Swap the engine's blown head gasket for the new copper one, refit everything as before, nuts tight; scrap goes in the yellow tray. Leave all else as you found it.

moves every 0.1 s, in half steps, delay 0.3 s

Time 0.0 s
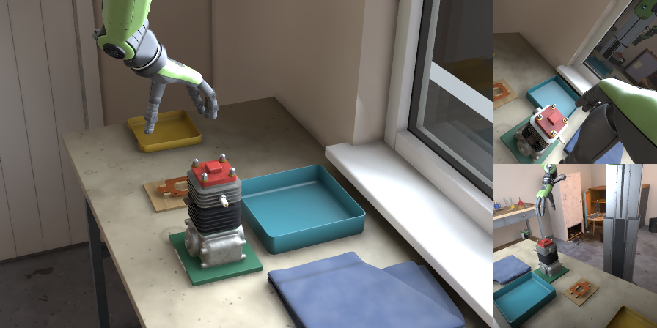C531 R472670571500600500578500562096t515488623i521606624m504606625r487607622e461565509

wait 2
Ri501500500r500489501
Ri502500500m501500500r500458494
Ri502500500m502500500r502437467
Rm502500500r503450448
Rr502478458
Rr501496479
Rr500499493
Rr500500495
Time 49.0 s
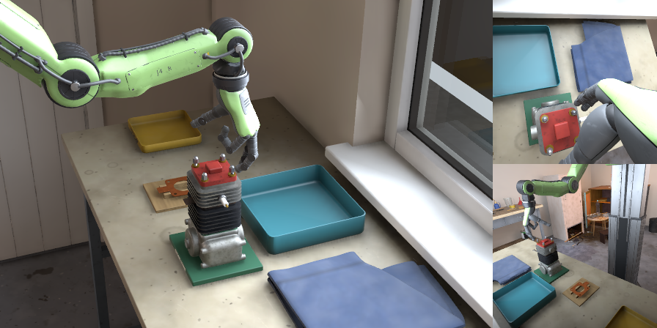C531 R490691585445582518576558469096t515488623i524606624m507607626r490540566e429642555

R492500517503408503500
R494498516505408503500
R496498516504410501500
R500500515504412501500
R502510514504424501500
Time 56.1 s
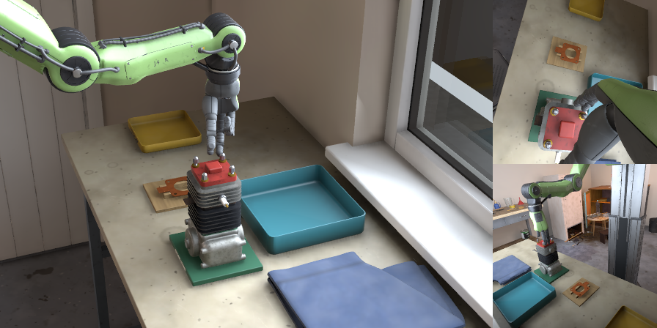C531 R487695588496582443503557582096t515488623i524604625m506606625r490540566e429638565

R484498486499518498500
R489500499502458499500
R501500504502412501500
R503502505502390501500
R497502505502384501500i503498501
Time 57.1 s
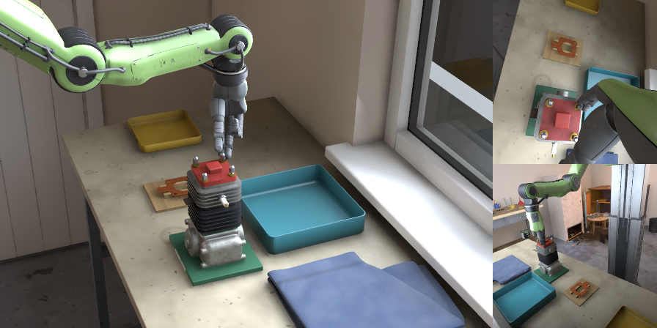C531 R491695586502581442497558581096t515488623i522608623m504607625r490540566e429639563

R515502517497604503500
R515500508496570501500
Ri500503499
Rm500501500
hold
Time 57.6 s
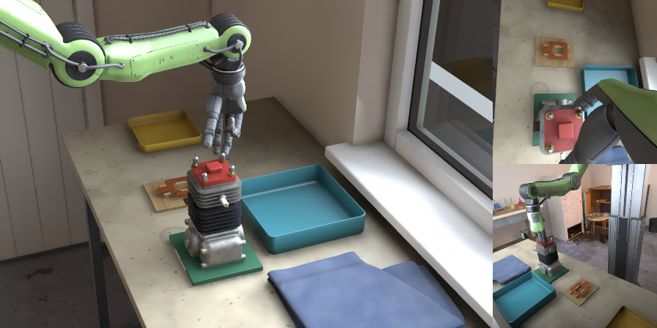C531 R489695589479581445526559577096t515488623i524603625m506606626r490540566e431636565

hold
R501500502500500500500
R503500495498526501500
R505498480496572499500
R502498475495578497500
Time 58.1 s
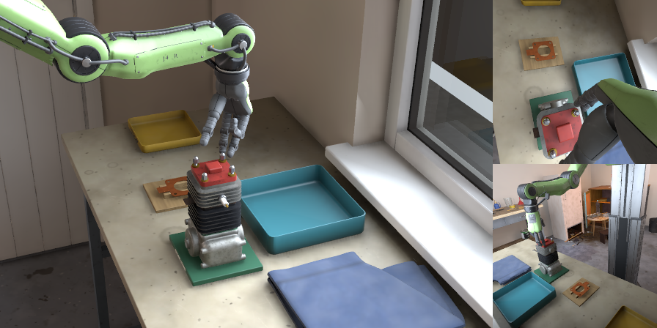C531 R489695590473581448534559573096t515488623i524605625m506606626r490540566e432635565

R490500480498544499500
R487500491500488500500
R496500501502432501500
R502500506502398501500
R500502506502386501500
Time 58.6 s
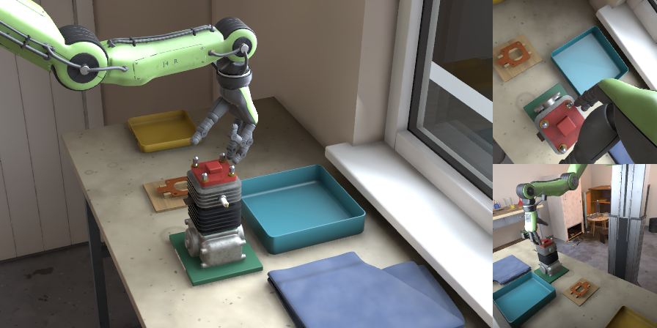C531 R488695587454580461561560551096t515488623i524605625m506607626r490540566e431638561

R493502504502386501500i506499501
R486502495502384501500i508497502
R485500498i506494503
R477502514501514504500i501498501m503495501
R490500523499580504500i499501500
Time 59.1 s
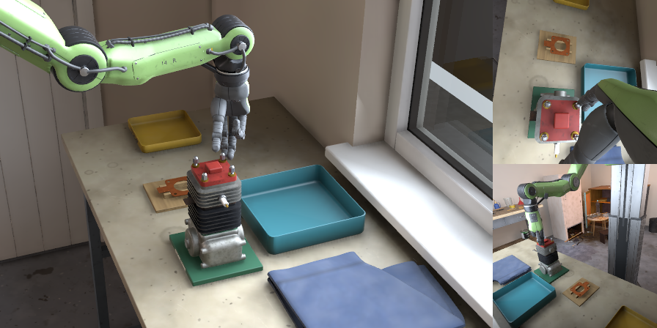C531 R491695586496581442505558581096t515488623i520610622m506607626r490540566e430639563

R510500522497608505500m500499500
R520500507494616502500i499501500
R515500486494618500500
R502498477495592497500
R488498480498546499500
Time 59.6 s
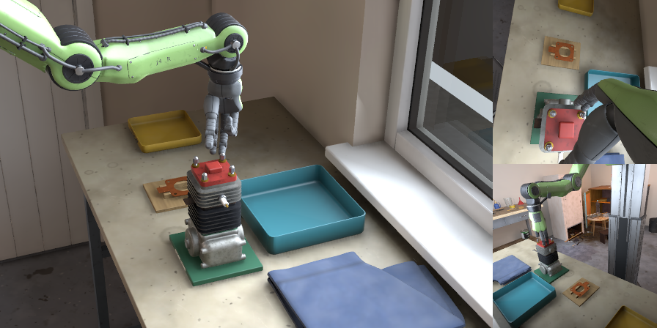C531 R488695589490582443511558581096t515488623i525605624m507606626r490540566e430637565

R485500492500488500500
R494500502502432501500
R504500507502398501500
R500502506502386501500
R493502504502384501500i504501500
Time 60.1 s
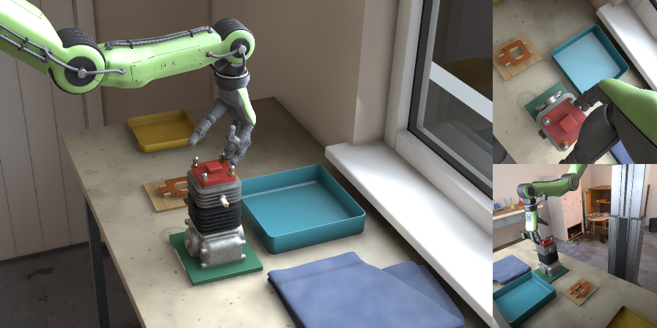C531 R487695586456580459559560554096t515488623i523605625m506606626r490540566e431638561

R485502498502384501500
R476502502i508496502
R473500516502514506500i505496502
R485502523500578506500i502499500
R510502520497606505500
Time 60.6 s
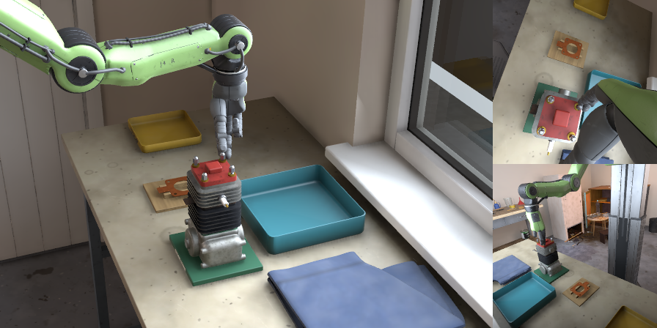C531 R492695586508582443490558581096t515488623i521609623m504608625r490540566e429640563

R520500505494614502500i499501500
R515498486494618500500
R500498477495592497500
R487498481498546499500
R485500492500488500500
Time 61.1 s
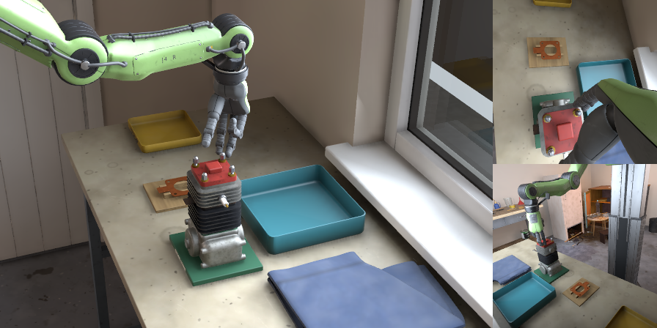C531 R489695589472580448535559572096t515488623i524603625m506606626r490540566e432636564

R497502503502432501500
R504502507502398501500
R502502506502386501500
R494502502502384501500
R490500492502384501500i505494503
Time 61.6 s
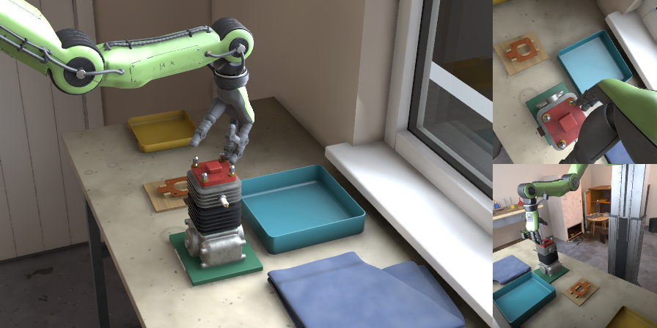C531 R487695586459580457555560558096t515488623i522607624m506606626r490540566e431638561

R489500497i502495502
R477502516501514504500i500499500
R488500524499580504500m503495501
R508500523497608503500i499502499m501498500
R520500505494616502500m500500499
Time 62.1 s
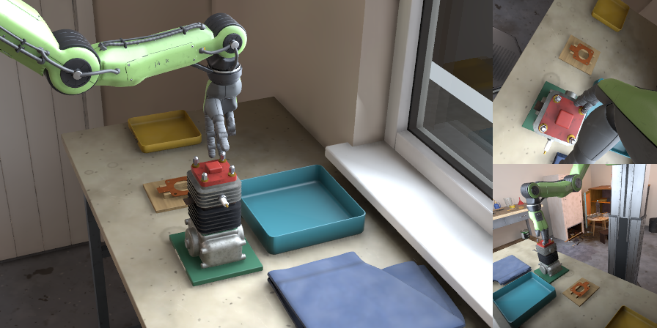C531 R490695586513582444482558579096t515488623i524604625m504610625r490540566e428640563

R515500486494618500500m499501500
R502498477495592497500
R488498480498546499500i500505498
R485500492500488500500i500504499
R494500502502432499500
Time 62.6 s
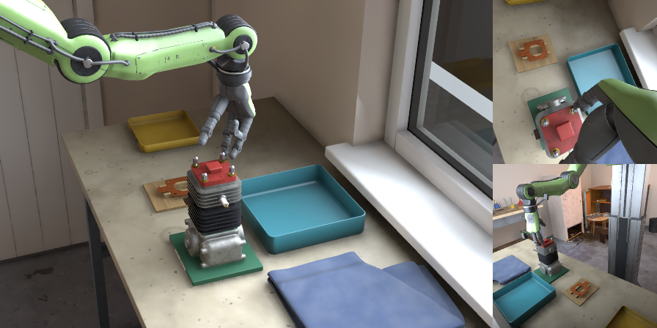C531 R489695589461580454550560562096t515488623i523602625m507606625r490540566e433635563

R504500507502398501500i501503499
R502502508502386501500i503502499
R493502506502384501500
R485502500502384501500i507500501
R478500502i508495503
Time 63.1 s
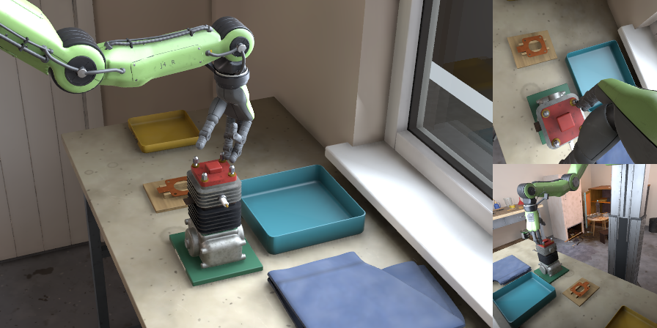C531 R489695585472580447537559571096t515488623i518605624m506607626r490540566e431638562

R475500515502512506500i504497502
R488502524500578506500i500498501m503495501
R510502522497608505500m501499500
R520500505494616502500
R515498486494616500500
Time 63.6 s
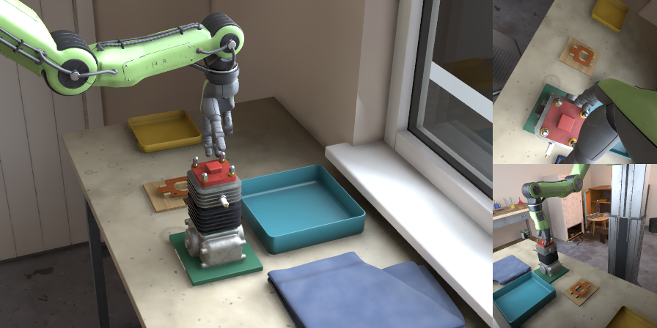C531 R488695587507582443489558581096t515488623i525607624m506607625r490540566e427640564

R501498479495590497500
R489498482498546499500
R488500493500488500500
R497502503502432499500
R504502507504398501500
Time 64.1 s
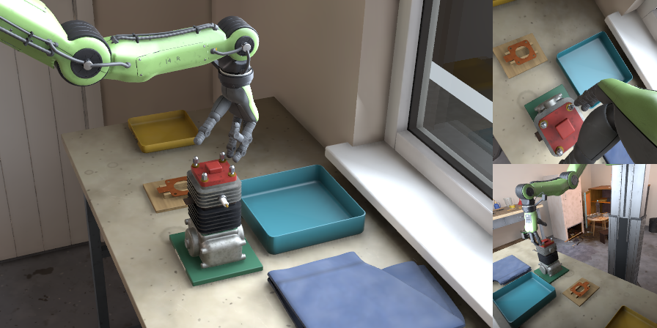C531 R489695587455580459558561554096t515488623i524606624m507606625r490540566e432636562

R500500506502388501500
R492500500502386501500i503498501
R490502492502386499500i503496502
R489500497502432501500i502497501
R479502514502514506500i501500500m503496501
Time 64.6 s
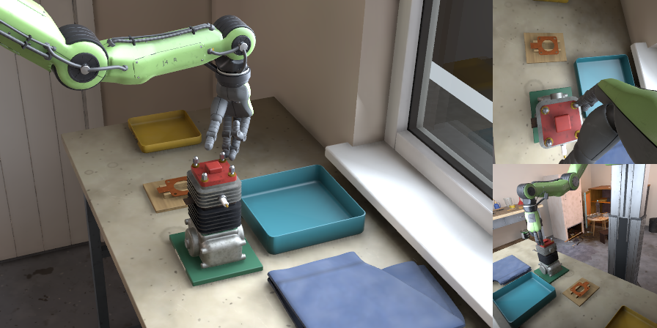C531 R490695586484581443521559578096t515488623i520609623m507606625r490540566e431637563

R490500523499580504500m502496501
R510500520497608503500m500499500
R518500512496590501500
R510500506498548501500
hold
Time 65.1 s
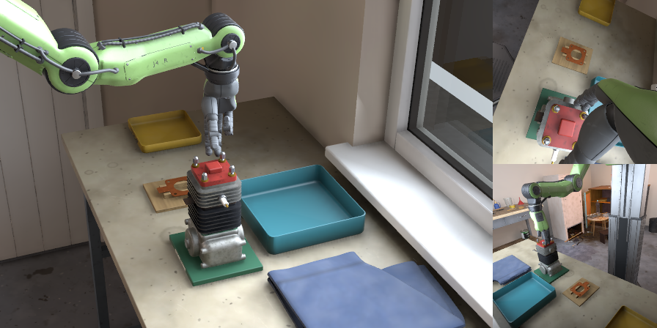C531 R487695588496582443503558582096t515488623i524606624m507606626r490540566e428639564

hold
hold
hold
hold
hold
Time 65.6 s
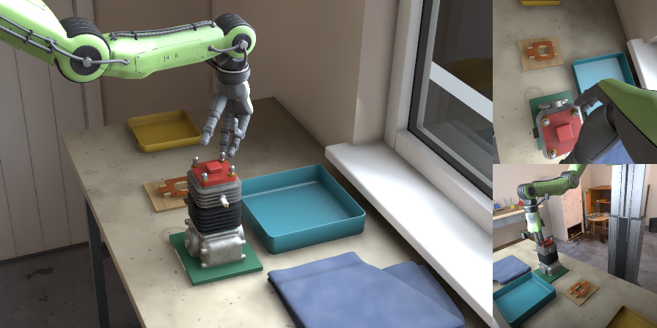C531 R489695590472581448535559573096t515488623i524606624m506606625r490540566e432635565

R501500502
hold
hold
hold
R503500487498548499500
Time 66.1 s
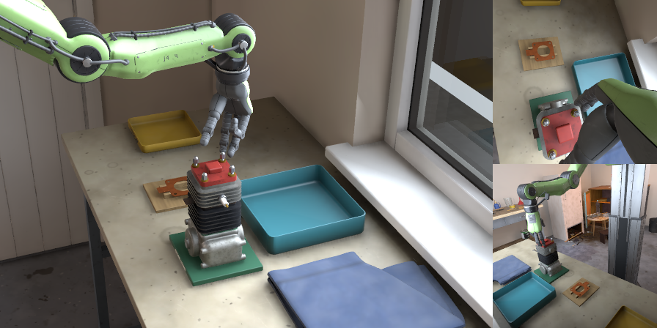C531 R489695590472581448535559573096t515488623i524606624m506606625r490540566e432635565

R503500474496586499500
R497500474496568499500
R490498484498518501500
R491500498500458500500
R500500506502412501500
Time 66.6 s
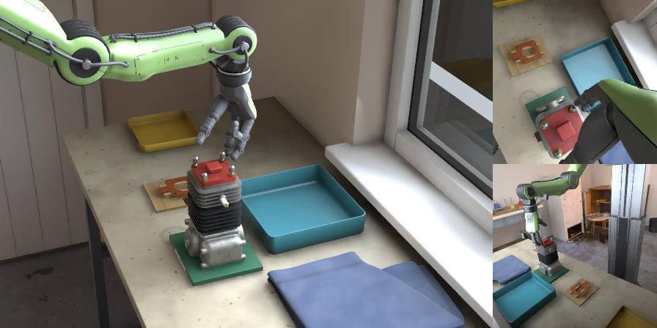C531 R489695589462580454550560563096t515488623i524606624m506606625r490540566e432636562

R502500508502390501500
R497502505504386501500i503498501
R493502496502386499500i503495502
R494500493502400499500i502497501m501500500
R487500506501472502500i501499500m502497501
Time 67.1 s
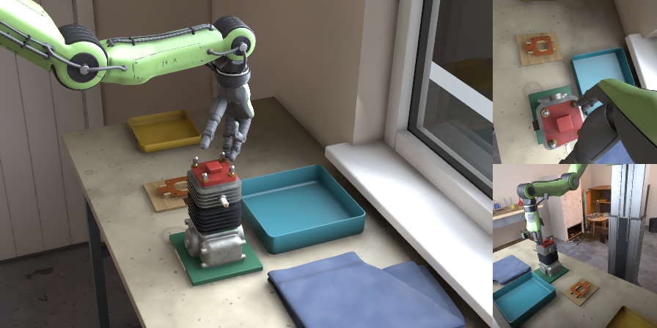C531 R489695586472580447536559572096t515488623i520609623m506606625r490540566e431637563

R485500521501554504500i500501500m501497501
R500500525499600502500m500499500
R515500517497606503500
R514498507496570501500
hold
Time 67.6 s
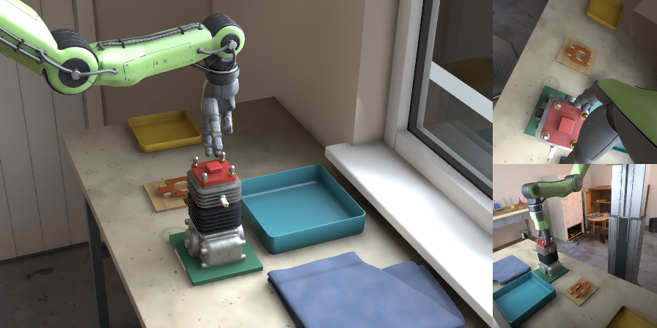C531 R488695588502582443495557582096t515488623i524605624m507606625r490540566e428640564

hold
R499500502
R501500502500500500500
R501500502
R500498500500502500500
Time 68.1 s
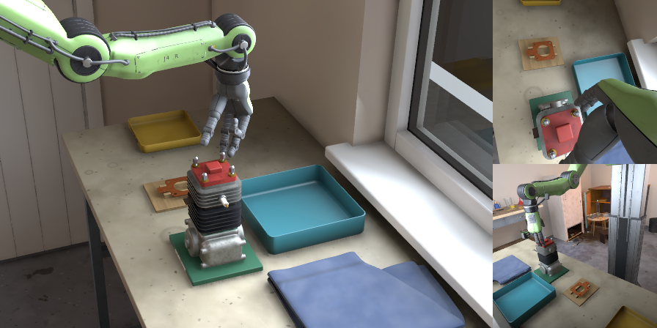C531 R489695590472581448534559573096t515488623i524606624m506606625r490540566e432635565

R496482501500514500500
R493468504500530500500
R487472506498552501500
R485482504499570502500
R484492502499584502500
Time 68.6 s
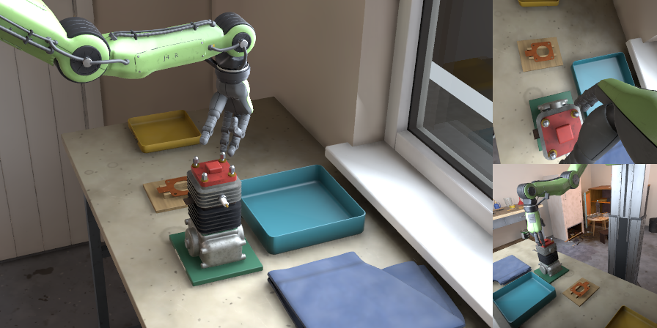C531 R489694590470581449537559571096t515488623i524606624m506606625r490540566e432635565

R486500504498590501500
R490502503498592501500
R492502502498592501500
R494500500498592501500
R498502499498594501500
